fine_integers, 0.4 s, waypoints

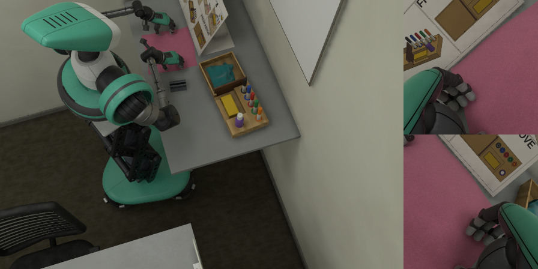R 361 82 15, 0 -1 -100, 99 -11 0, 46, tips 15 17 124, 21 77 125, 4 77 125, -13 78 122, -28 80 109. L 456 268 15, 0 0 -100, -89 45 0, 46, tips 15 -16 125, 21 -78 125, 4 -77 125, -13 -78 122, -28 -79 109. Base. Camera -179 -951 1761, 22 34 -92, 78 -62 -4
36148,8159,1501,23423,20902,-128,4575,1500,1666,12438,2094,7744,12526,405,7736,12504,-1271,7780,12150,-2770,7973,10916,45577,26782,1492,16423,-26748,-20,4627,1500,-1603,12456,2094,-7759,12506,377,-7701,12509,-1267,-7805,12180,-2769,-7938,10933,0,0,0

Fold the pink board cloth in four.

36248,8202,1078,23517,20778,-212,3425,1483,2277,12442,2093,7139,12527,407,7054,12507,-1270,7036,12154,-2775,7211,10915,45450,26837,1095,16432,-26703,-111,3373,1503,-2297,12443,2083,-7026,12560,385,-6994,12538,-1266,-7062,12185,-2774,-7231,10932,-25,26,1
